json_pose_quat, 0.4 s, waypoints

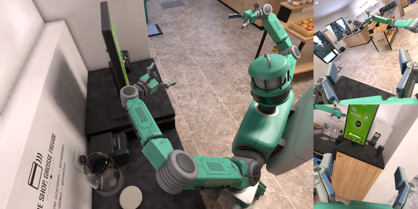R 401 -501 432, 54 84 -7, 84 -53 13, 116. L 487 168 447, -9 -99 -7, -95 11 -31, 116. Base. Camera 77 706 965, 45 -51 -73, -80 -59 -9
{"right": {"position": [0.401, -0.501, 0.432], "rotation": [0.287, -0.617, -0.392, -0.619], "gripper": 0.116}, "left": {"position": [0.487, 0.168, 0.447], "rotation": [0.425, 0.403, -0.611, 0.532], "gripper": 0.116}, "base": [0.000, 0.000, 0.000]}

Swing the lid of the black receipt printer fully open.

{"right": {"position": [0.401, -0.501, 0.433], "rotation": [0.287, -0.617, -0.393, -0.619]}, "left": {"position": [0.486, 0.169, 0.447], "rotation": [0.425, 0.403, -0.611, 0.533]}, "base": [0.001, 0.000, -0.006]}
